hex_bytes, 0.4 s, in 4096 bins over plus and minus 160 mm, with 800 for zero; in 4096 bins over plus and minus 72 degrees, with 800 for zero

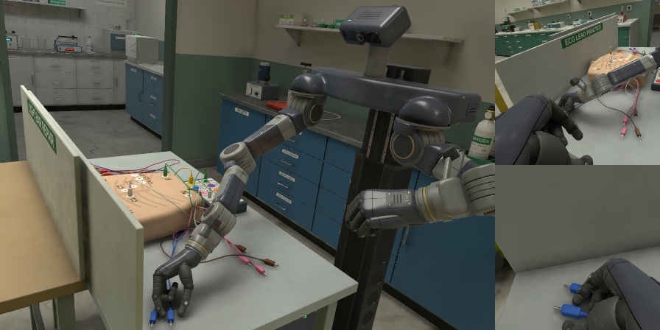R -105 576 670, 15 70 -69, -98 0 -21, 11, tips 15 28 124, 15 65 125, 7 44 74, -10 40 66, -21 39 59. L 253 331 662, -14 85 51, 97 21 -8, 11, tips 15 -28 125, 15 -65 126, 7 -43 74, -10 -41 66, -21 -39 60. Base. Camera 590, 3 33 94, 100 -10 0

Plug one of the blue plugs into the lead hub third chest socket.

800800800800800800F0E8048338018047D57FF800800800800800800800800800800800800800800800E21800800800800800800800800800800800800800800800800800800
